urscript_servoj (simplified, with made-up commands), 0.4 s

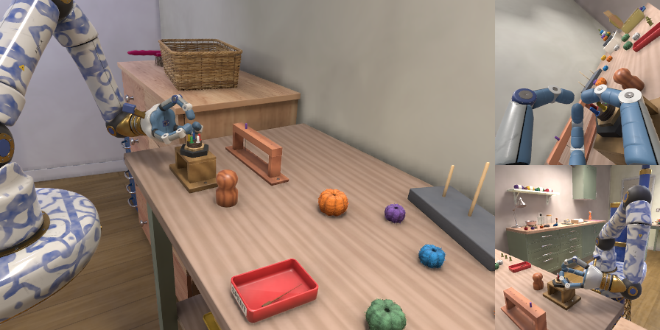R joints -52 44 -14 122 -76 96 -24, 455 15 129, 42 -88 21, -2 -24 -97, 13, tips 0 -14 133, 13 7 133, -13 7 133. Torso joints 458. Base. Camera 135 -683 391, 50 75 -43, 84 -54 3
servoj([-0.9007, 0.7649, -0.2461, 2.1365, -1.3210, 1.6835, -0.4137])
rq_move(232)
set_thumb([0.000, -0.014, 0.133])
set_index([0.013, 0.007, 0.133])
set_middle([-0.013, 0.007, 0.133])
set_torso([0.458])
set_base([0.000, 0.000, 0.0000])

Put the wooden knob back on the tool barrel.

servoj([-0.9111, 0.7333, -0.2460, 2.1412, -1.3205, 1.6971, -0.4390])
rq_move(231)
